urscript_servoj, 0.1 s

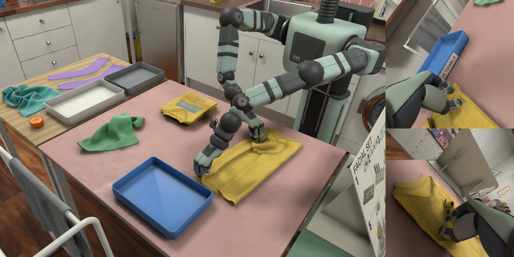R joints 111 1 22 97 -32 -9 -78, 430 72 820, -1 27 -96, -2 96 27, 7, tips 13 26 104, 13 55 105, 5 37 62, -8 34 56. L joints 95 -2 38 38 34 -11 -27, 711 97 816, -1 -1 -100, -100 -1 1, 10, tips 13 -23 104, 13 -55 105, 5 -37 62, -8 -34 55. Torso joints 684. Base. Camera 1157 668 1534, -46 -66 -59, -82 57 0
servoj([1.9439, 0.0237, 0.3831, 1.6925, -0.5530, -0.1598, -1.3665]) # right
rq_move(232) # right
set_thumb([0.013, 0.026, 0.104]) # right
set_index([0.013, 0.055, 0.105]) # right
set_middle([0.005, 0.037, 0.062]) # right
set_ring([-0.008, 0.034, 0.056]) # right
servoj([1.6559, -0.0434, 0.6646, 0.6690, 0.5874, -0.1857, -0.4679]) # left
rq_move(223) # left
set_thumb([0.013, -0.023, 0.104]) # left
set_index([0.013, -0.055, 0.105]) # left
set_middle([0.005, -0.037, 0.062]) # left
set_ring([-0.008, -0.034, 0.055]) # left
set_torso([0.684])
set_base([0.000, 0.000, 0.0000])

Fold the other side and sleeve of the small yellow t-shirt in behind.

servoj([1.9585, -0.0055, 0.3876, 1.6868, -0.5180, -0.1607, -1.3373]) # right
rq_move(200) # right
set_thumb([0.013, 0.017, 0.105]) # right
set_index([0.013, 0.057, 0.105]) # right
set_middle([0.005, 0.036, 0.062]) # right
servoj([1.6517, -0.0461, 0.6626, 0.6612, 0.5866, -0.1896, -0.4689]) # left
rq_move(220) # left
set_thumb([0.013, -0.023, 0.105]) # left
set_index([0.012, -0.056, 0.105]) # left
set_middle([0.005, -0.037, 0.063]) # left
set_ring([-0.008, -0.034, 0.056]) # left
set_base([0.000, 0.000, -0.0003])
